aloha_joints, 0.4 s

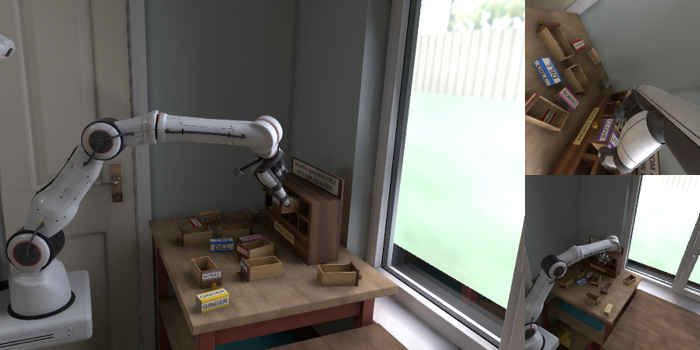R joints 17 28 65 21 88 -151, 766 -51 194, 53 -1 -85, 2 100 0, 37, tips 21 27 177, 21 106 178, 9 63 91, -14 60 80, -31 59 73. Torso joints 374. Base. Camera 192 -1229 600, 39 89 -25, 92 -39 3
[0.302, 0.481, 1.140, 0.359, 1.538, -2.641, 0.27, 0.021, 0.027, 0.177, 0.021, 0.106, 0.178, 0.009, 0.063, 0.091, -0.014, 0.060, 0.080, -0.031, 0.059, 0.073, 0.374, 0.000, 0.000, 0.000]

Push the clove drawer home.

[0.317, 0.193, 1.583, 0.542, 1.191, -2.577, 0.32, 0.021, 0.021, 0.177, 0.021, 0.111, 0.178, 0.009, 0.062, 0.104, -0.014, 0.059, 0.090, -0.031, 0.057, 0.081, 0.374, 0.000, 0.000, 0.000]
